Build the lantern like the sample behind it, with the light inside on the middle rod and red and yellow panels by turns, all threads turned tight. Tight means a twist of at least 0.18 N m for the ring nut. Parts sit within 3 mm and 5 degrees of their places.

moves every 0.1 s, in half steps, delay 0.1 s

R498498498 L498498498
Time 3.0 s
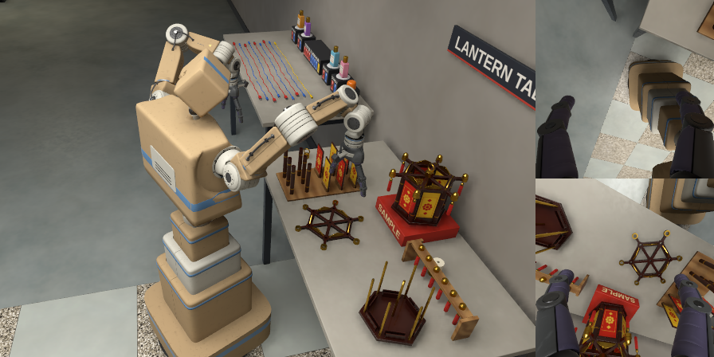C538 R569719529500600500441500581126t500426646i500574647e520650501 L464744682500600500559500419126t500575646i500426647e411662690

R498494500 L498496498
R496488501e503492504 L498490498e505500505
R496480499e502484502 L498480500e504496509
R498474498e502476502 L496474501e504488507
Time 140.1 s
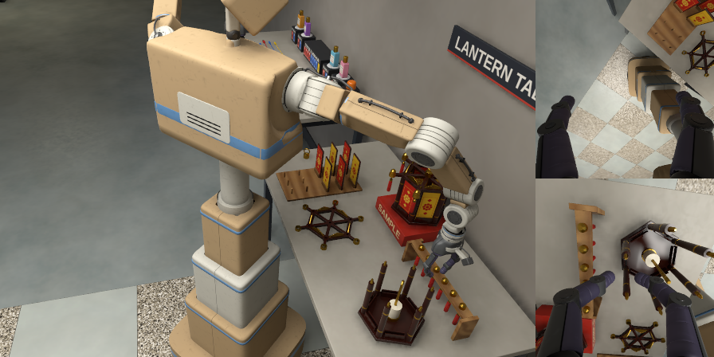C538 R628744456500600500404500474025t500479646i500520647e592631452 L472664647500600500580500440126t500575646i500426647e419589642

R495468513500538502500
R497468513500540502500
R497466513500540500500
R497466513500540500500
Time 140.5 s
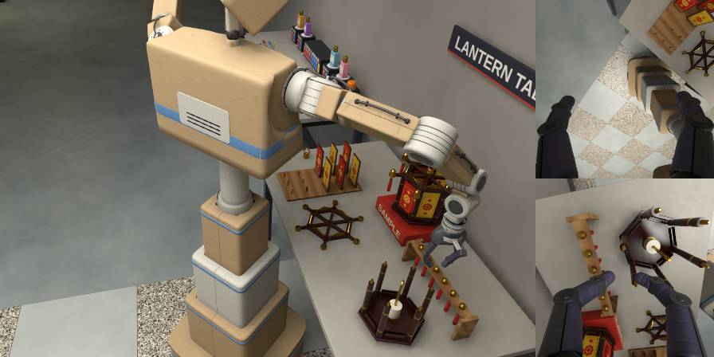C538 R627738459500600500400500502025t500479646i500520647e590628449 L472664647500600500580500440126t500575646i500426647e419589642

R496466511500540500500
R496468511500538500500
R496468511500536500500
R494472511500534500500
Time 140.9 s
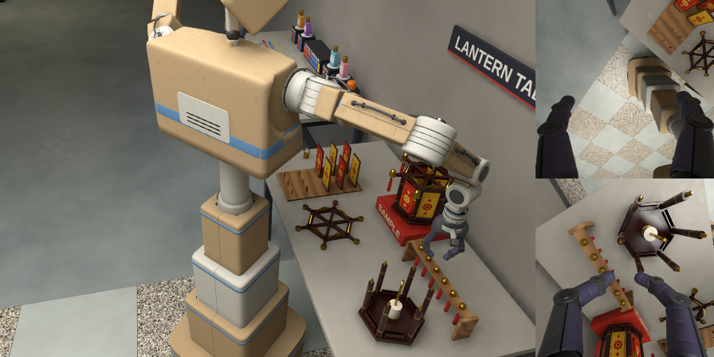C538 R627731461500600500404500530025t500479646i500520647e588626447 L472664647500600500580500440126t500575646i500426647e419589642

R495478507500526500500
R497484507500516500500
R496490503500508502500
hold
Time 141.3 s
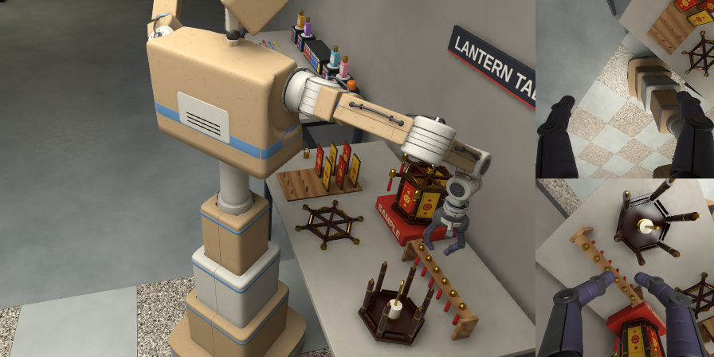C538 R627728463500600500411500545025t500479646i500520647e587625446 L472664647500600500580500440126t500575646i500426647e419589642

R498496498500500500500
hold
hold
R496498501 B503503505
B509510515
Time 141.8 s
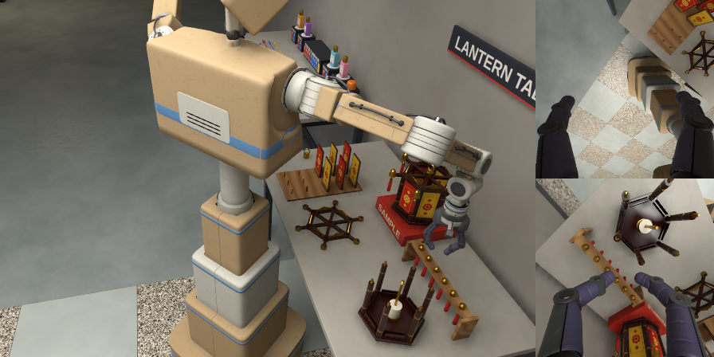C538 R627728463500600500411500545025t500479646i500520647e587625446 L472664647500600500580500440126t500575646i500426647e419589642

B517518527
B523525537
B528531546
B533537555
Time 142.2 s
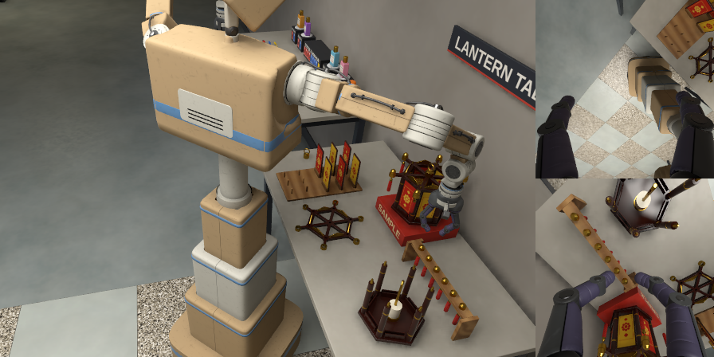C538 R631728487500600500407500538025t500479646i500520647e591625462 L460664657500600500585500447126t500575646i500426647e409589647

B538542563
B541546568
B542548571
B544551575
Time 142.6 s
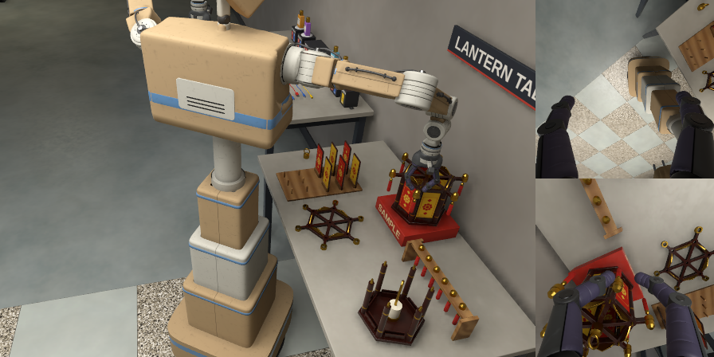C538 R631728540499600500402500520025t500479646i500520647e597625506 L432664675500600500593500464126t500575646i500426647e386589656

B544551575
B544551574
B541547569
B539544566
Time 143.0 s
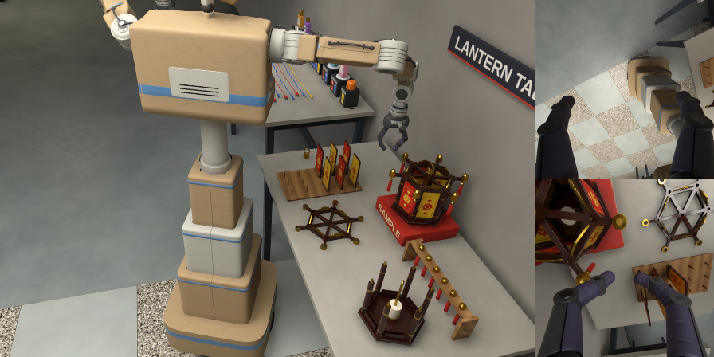C538 R619728600500600499400500499025t500479646i500520647e593625559 L396664690500600500599500484126t500575646i500426647e355589661

B535539559
B530534550
B525528541
B519521532
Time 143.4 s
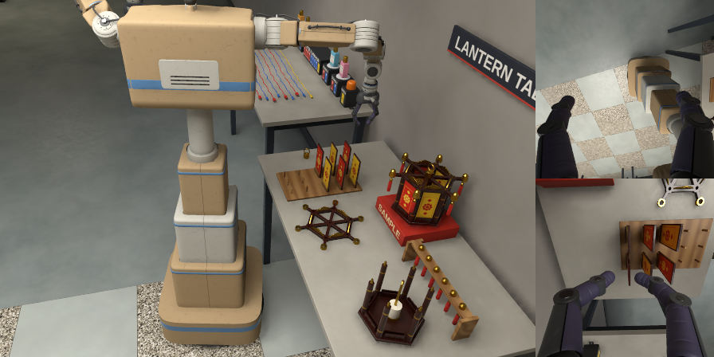C538 R602728643500600499402500482025t500479646i500520647e582625601 L367664696500600500600500500126t500575646i500426647e330589660

B513513521
hold
hold
hold
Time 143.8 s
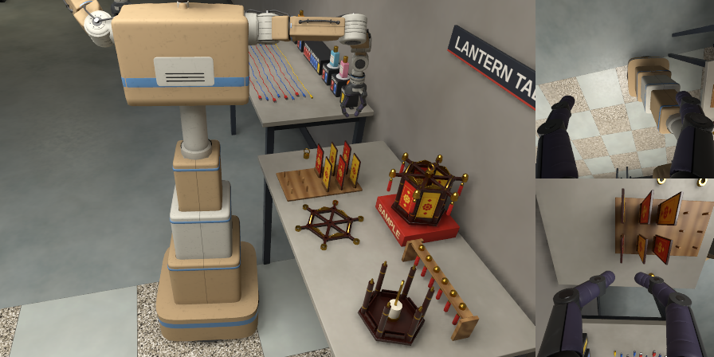C538 R595727656500600499403500477025t500479646i500520647e576625616 L357664696500600500600500506126t500575646i500426647e320589658

hold
hold
hold
hold
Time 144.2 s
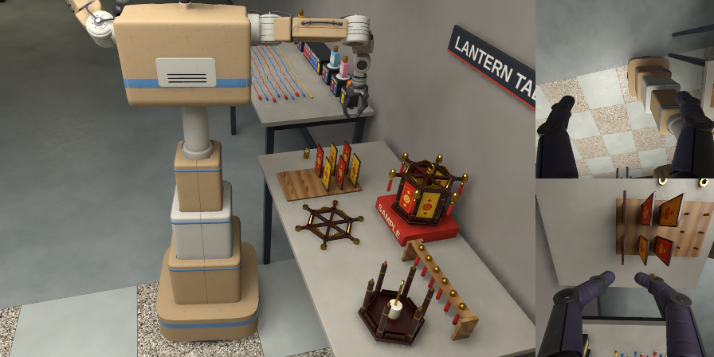C538 R596728655500600499403500478025t500479646i500520647e576625616 L359664696500600500600500505126t500575646i500426647e321589659

hold
hold
R503516504500502500500
R504538509502504500500
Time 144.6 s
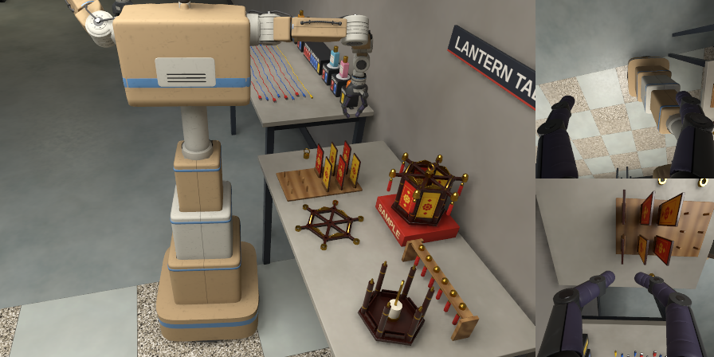C538 R596728655500600499403500478025t500479646i500520647e576625616 L359664696500600500600500505126t500575646i500426647e321589659

R502564508502504500500
R498582502
R498592498
R497596496
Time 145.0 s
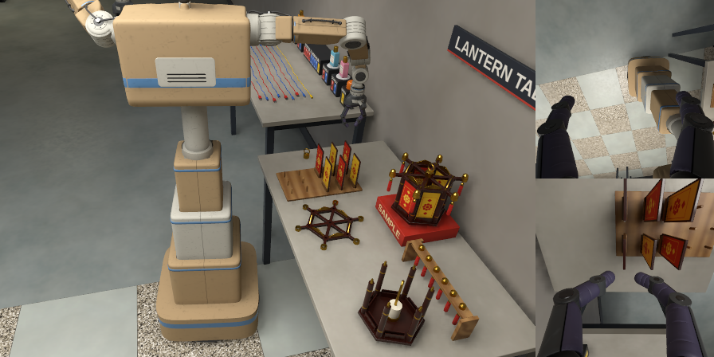C538 R596743657500600500402499480025t500479646i500520647e576630624 L359664696500600500600500505126t500575646i500426647e321589659

R497594496
R497594496
R497582496
R497568496
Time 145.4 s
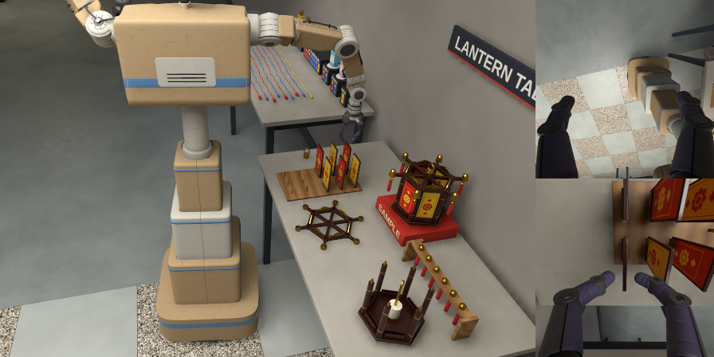C538 R596764657499600500402499480025t500479646i500520647e573643637 L359664696500600500600500505126t500575646i500426647e321589658

R498548498
R498536498
R498518498
hold
